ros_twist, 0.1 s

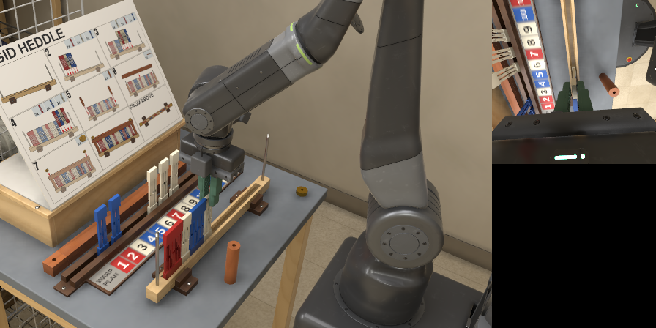R 407 41 138, 0 0 -100, -100 1 0, 11. Base. Camera -11 744 801, 36 -73 -58, -86 -50 9

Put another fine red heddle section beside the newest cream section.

twist: {linear: {x: 0.003, y: 0.005, z: 0.097}, angular: {x: 0.00, y: 0.00, z: 0.00}}
gripper: {position: 0.011}
cmd_vel: {linear: {x: 0.000, y: 0.000}, angular: {z: 0.00}}
